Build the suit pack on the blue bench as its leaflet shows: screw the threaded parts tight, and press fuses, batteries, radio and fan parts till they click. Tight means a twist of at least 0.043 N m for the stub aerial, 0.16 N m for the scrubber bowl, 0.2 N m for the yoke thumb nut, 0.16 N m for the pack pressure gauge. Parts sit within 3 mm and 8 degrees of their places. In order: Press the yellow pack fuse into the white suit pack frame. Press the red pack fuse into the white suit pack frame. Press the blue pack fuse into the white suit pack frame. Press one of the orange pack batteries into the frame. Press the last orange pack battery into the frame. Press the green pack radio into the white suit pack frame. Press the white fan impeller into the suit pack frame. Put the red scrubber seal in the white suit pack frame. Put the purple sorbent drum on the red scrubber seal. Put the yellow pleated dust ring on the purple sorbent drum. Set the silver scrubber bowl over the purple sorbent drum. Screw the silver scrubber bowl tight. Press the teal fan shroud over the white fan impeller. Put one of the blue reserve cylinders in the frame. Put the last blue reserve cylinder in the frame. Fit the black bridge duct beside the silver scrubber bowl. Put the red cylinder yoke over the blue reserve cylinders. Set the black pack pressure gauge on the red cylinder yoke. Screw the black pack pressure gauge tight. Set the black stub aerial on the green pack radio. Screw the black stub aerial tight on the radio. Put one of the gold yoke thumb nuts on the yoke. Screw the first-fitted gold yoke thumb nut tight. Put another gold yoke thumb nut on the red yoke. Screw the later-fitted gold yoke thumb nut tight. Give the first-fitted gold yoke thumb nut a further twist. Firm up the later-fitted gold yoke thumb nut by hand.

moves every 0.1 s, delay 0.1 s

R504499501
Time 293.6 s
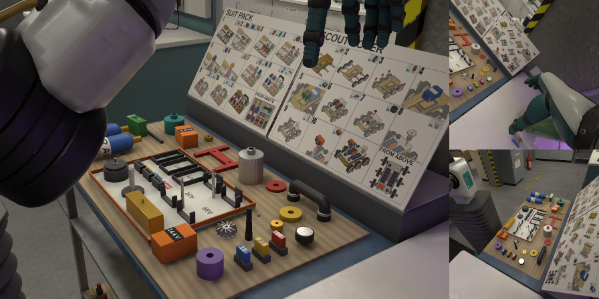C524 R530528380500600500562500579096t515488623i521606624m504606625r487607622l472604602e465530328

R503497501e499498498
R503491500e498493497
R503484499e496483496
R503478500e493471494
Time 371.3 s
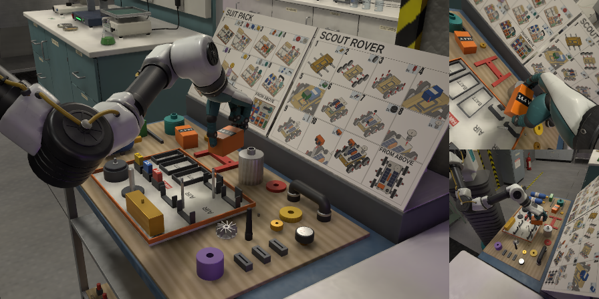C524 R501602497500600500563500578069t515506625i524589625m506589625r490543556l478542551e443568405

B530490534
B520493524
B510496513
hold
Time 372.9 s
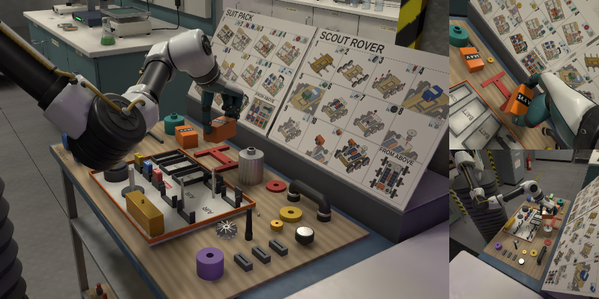C524 R495606515502600496565502576069t515506625i524589625m506589625r490543556l478542551e452571425

R469517477494515499500
R471517478494515499500
R476518483495513500500
R482519488496509500500
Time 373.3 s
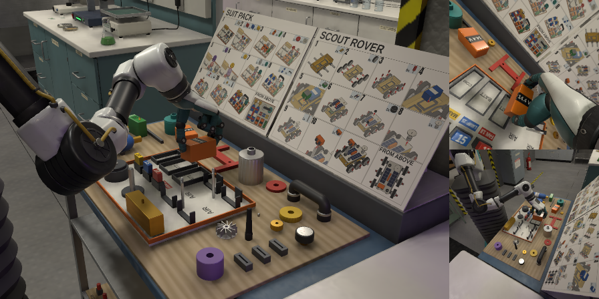C524 R483614505501599487580506559069t515506625i524589625m506589625r490543556l478542551e440581421

R490513494497505500500
R496506498
hold
R499499500
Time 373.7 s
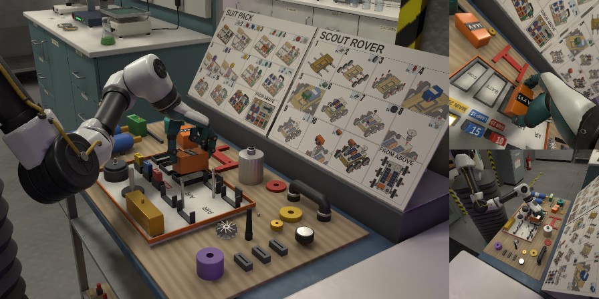C524 R480619502500599484584508554069t515506625i524589625m506589625r490543556l478542551e432586422

R499499500
hold
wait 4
R499498501
hold
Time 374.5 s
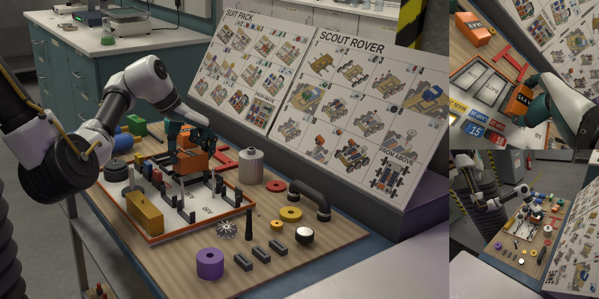C524 R480619502500599484584508554069t515506625i524589625m506589625r490543556l478542551e432586422

hold
R499497501
hold
R499498501
R499501501500500499500
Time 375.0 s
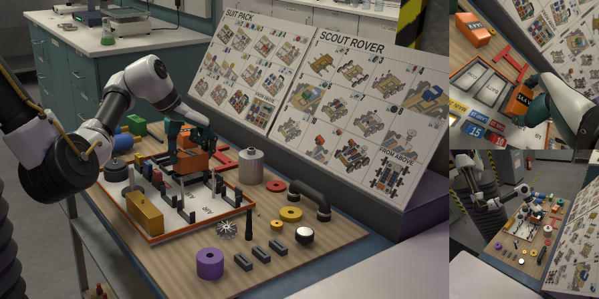C524 R480619503500599484584508554069t515506625i524589625m506589625r490543556l478542551e432586423

R499503501500501498500
R499503501
R499502501
R500500503
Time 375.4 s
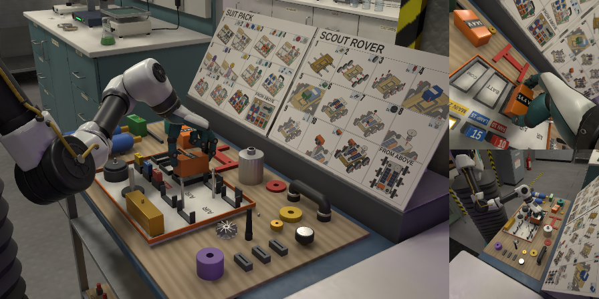C524 R480621503502599484584507553069t515506625i524589625m506589625r490543556l478542551e430587423

R500499506
R500498505
R500499502502500500500t504538494i498480499
R500502499506500500500
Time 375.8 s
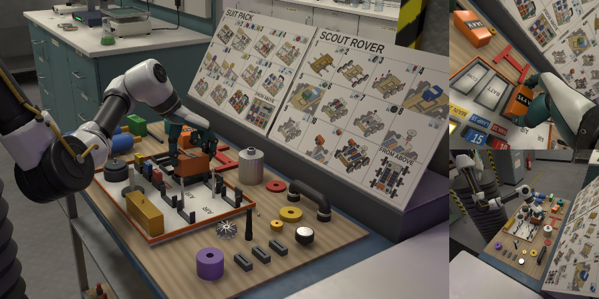C524 R480622504502599485585507553069t515505624i523588626m506588625r490543556l478542551e430588425

R499503496509500500500
R499504495510500500500
R499503494509500500500
R498501497506500500500
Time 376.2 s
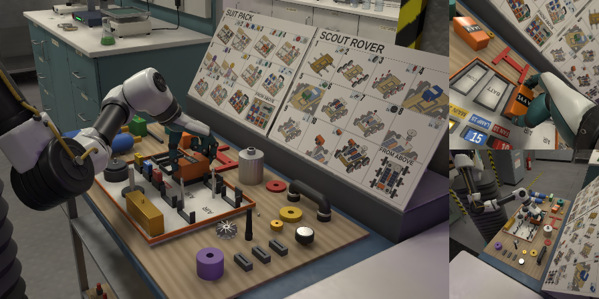C524 R480624503501600496585501553069t515505625i523588626m506588625r490543556l478542551e432586417

R498499499
hold
hold
R499502500
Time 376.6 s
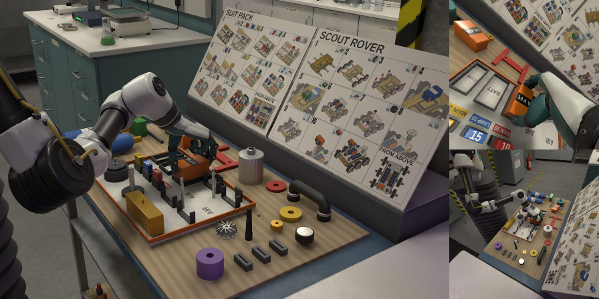C524 R480624502502600500584499554069t516505625i523588626m506588625r490543556l478542551e433584413

R499506500t503540493i499482499m500482497
R499509500
R499510500
R499510500499500501500
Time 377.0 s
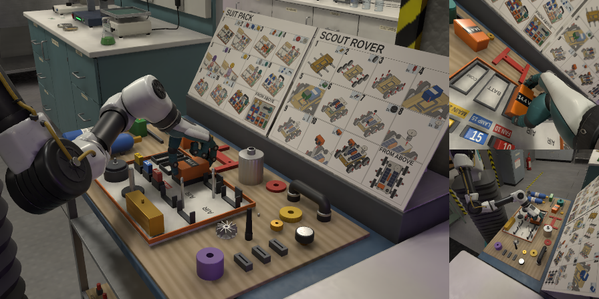C524 R480626502502600501584498554069t515505624i523589626m506589625r490543556l478542551e432585413

hold
Rt502539494
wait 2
R499504499
R499499499
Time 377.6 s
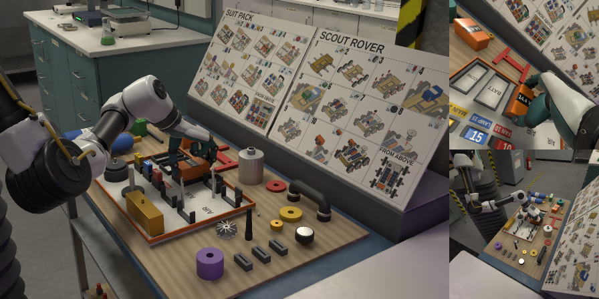C524 R480626502501600500584499554069t515505624i523589625m506589625r490543556l478542551e432585413

R498496500
R498494500
hold
hold
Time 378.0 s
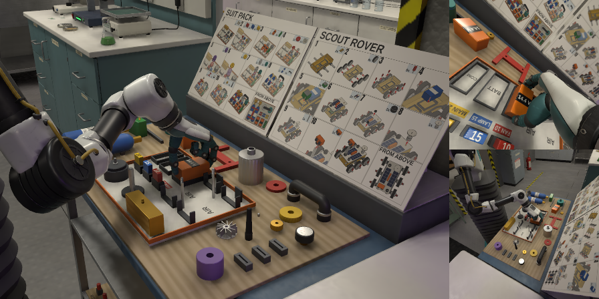C524 R480625502500600499584500554069t515505625i523589626m507589626r490543556l478542551e433584413

Rt501529497i499486500m499485498
Rt500510500i500495500m500495499
Rt500499500i500501500m500501500
Rt500497500i500503500m500503500
Rt500495500i500505500m500504500
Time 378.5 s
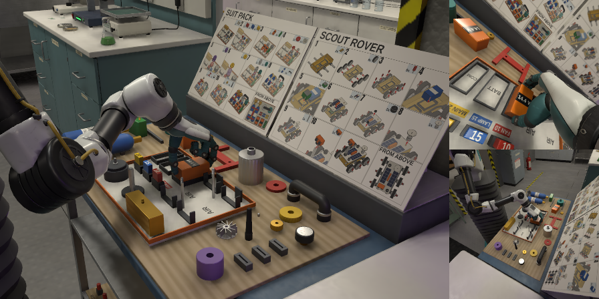C524 R480625502501600500584499554072t515503625i524591626m506591626r490543556l478542551e433584413

Rt500491500i500509500m500508500r500498504l500498504
Rt500494500i500504500m500505500l500499503
Rt500498500m500502500r500498507l501498506
Rr500500504l501500503
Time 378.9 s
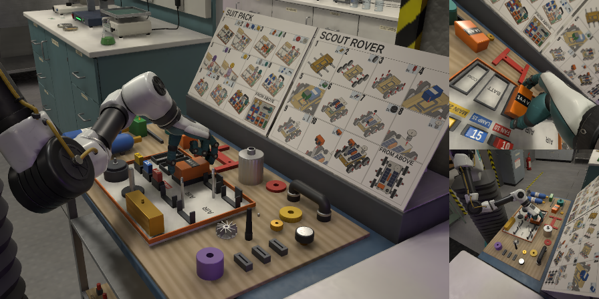C524 R480624502501600500584499554088t515495625i524599626m506598626r490541559l478540553e433584413

R499496500r500500504l500500503
R499492500l500500502
R499485501r500500502
R499481501r500500502
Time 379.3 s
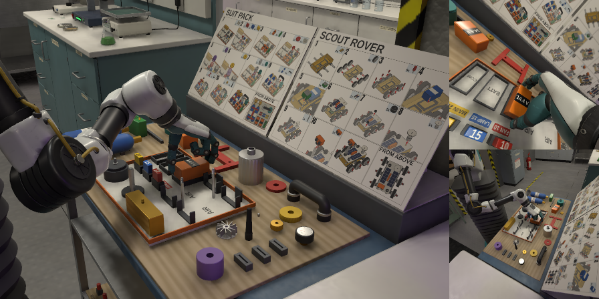C524 R480623502501600500584499554085t515496625i523597626m506597626r490541564l478540557e434583412

R499486501l501500501
Rr500499501
hold
hold
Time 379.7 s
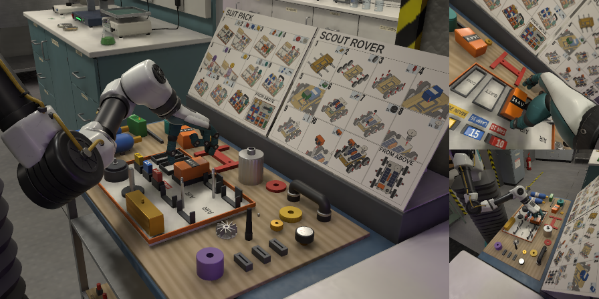C524 R480618502501600500584499554085t515497625i523597626m506597626r490540566l479540559e437581412

R498487513500490500500t500499500i500501500m500501500l500499501
R496477526500479500500
R495481537500473500500
R494492543500471500500
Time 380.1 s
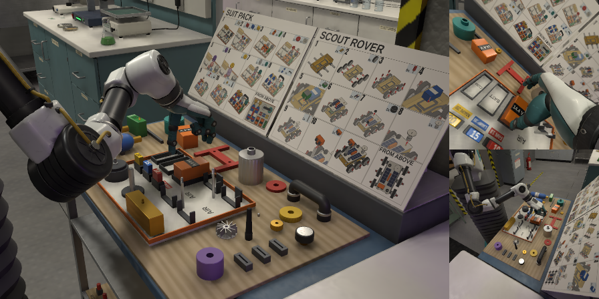C524 R479612509501600500572499569087t515496625i524598626m506598626r490540566l479539560e440580414

R494498546500470500500
R494498545500470500500
R494498545501470500500
R495499543501471500500
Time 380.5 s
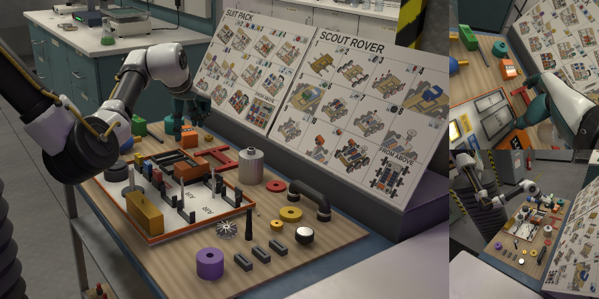C524 R477612528501600500535500594087t515495625i524598626m506598626r490540566l479539560e439582431

R495499544500470500500
R494499544500470500500
R494500544500470500500
R494503540501472500500
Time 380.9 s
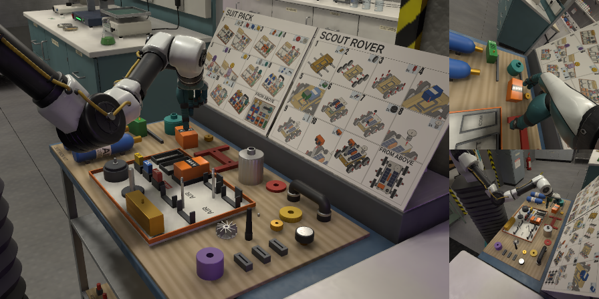C524 R475612547500600500492500600087t515495625i524598626m506598626r490540566l479539560e438579454

R495510530501477500500
R496517517501484499500
R498514507500492499500
R499506501
